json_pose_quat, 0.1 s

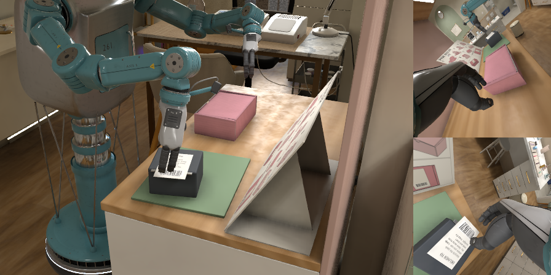R 566 -447 958, -30 33 -90, 22 -89 -40, 44, tips 15 17 124, 21 76 125, 4 77 125. L 547 201 944, 7 -20 -98, -34 92 -21, 36, tips 15 -21 125, 21 -72 125, 4 -72 125. Base. Camera 980 -1252 1486, -33 82 -47, 93 38 1
{"right": {"position": [0.566, -0.447, 0.958], "rotation": [0.189, -0.964, -0.140, 0.127], "gripper": 0.044, "thumb": [0.015, 0.017, 0.124], "index": [0.021, 0.076, 0.125], "middle": [0.004, 0.077, 0.125]}, "left": {"position": [0.547, 0.201, 0.944], "rotation": [0.018, -0.175, 0.979, -0.104], "gripper": 0.036, "thumb": [0.015, -0.021, 0.125], "index": [0.021, -0.072, 0.125], "middle": [0.004, -0.072, 0.125]}, "base": [0.000, 0.000, 0.000]}

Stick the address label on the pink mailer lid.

{"right": {"position": [0.566, -0.443, 0.939], "rotation": [0.188, -0.964, -0.141, 0.128], "gripper": 0.045, "index": [0.021, 0.077, 0.125]}, "left": {"position": [0.547, 0.201, 0.943], "index": [0.021, -0.072, 0.126], "middle": [0.004, -0.072, 0.126]}}
